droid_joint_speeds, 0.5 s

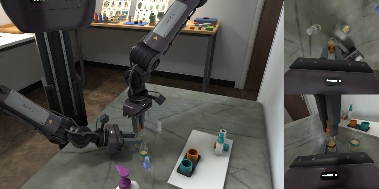R joints 33 8 -119 57 32 17 -128, 321 181 35, 22 94 -26, 97 -23 0, 27. L joints 77 43 -125 110 -50 -23 -3, 323 184 85, 0 0 -100, 42 -91 0, 20. Torso joints 864. Base. Camera 898 -110 573, -77 42 -47, 48 88 -1

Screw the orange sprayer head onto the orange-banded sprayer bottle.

[0.00, 0.00, 0.00, 0.00, 0.00, 0.00, 0.00, 0.85, -0.22, 0.09, 0.30, -0.03, -0.16, -0.08, 0.55, 0.91, 0.000, 0.000, 0.000, 0.000]
